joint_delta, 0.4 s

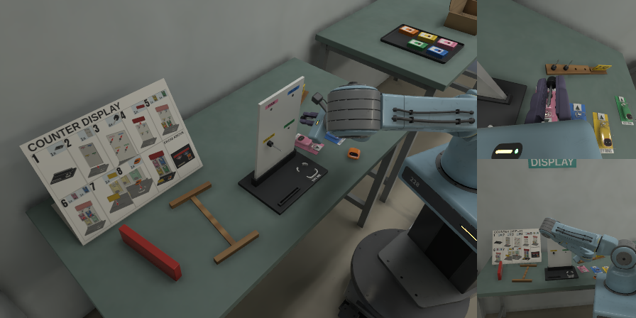R joints 7 74 -49 141 35 -82 -135, 315 -397 127, 31 -87 -37, -70 -48 53, 14. Torso joints 530. Base. Camera 897 359 850, -29 -65 -70, -91 41 0

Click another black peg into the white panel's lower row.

R314579550511819497506486 T498 B500500500
